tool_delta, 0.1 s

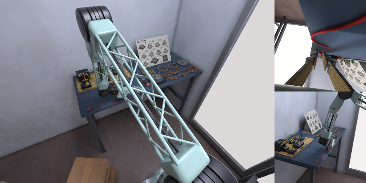R 31 720 794, 82 39 41, -45 0 90, 22. Base. Camera 744, 0 68 73, 100 0 0

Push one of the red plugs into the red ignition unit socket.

R502500501500500500500 B500500500
